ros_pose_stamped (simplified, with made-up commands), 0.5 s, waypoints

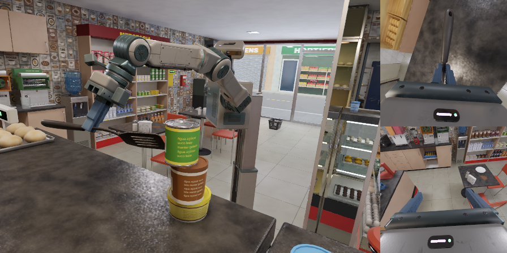R 392 -566 340, 60 -62 -50, -71 -70 1, 110. L 668 818 188, 46 21 -86, -37 -84 -40, 8. Camera 537 1405 337, -18 -95 -24, -98 17 5
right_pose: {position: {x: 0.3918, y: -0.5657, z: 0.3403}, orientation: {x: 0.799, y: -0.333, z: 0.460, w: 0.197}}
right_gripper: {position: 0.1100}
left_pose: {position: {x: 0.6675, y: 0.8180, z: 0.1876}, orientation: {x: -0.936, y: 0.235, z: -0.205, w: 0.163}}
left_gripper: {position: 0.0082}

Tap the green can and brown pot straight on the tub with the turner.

right_pose: {position: {x: 0.3904, y: -0.5657, z: 0.3407}, orientation: {x: 0.799, y: -0.333, z: 0.461, w: 0.197}}
left_pose: {position: {x: 0.6427, y: 0.8283, z: 0.1879}, orientation: {x: -0.936, y: 0.235, z: -0.205, w: 0.163}}
left_gripper: {position: 0.0002}
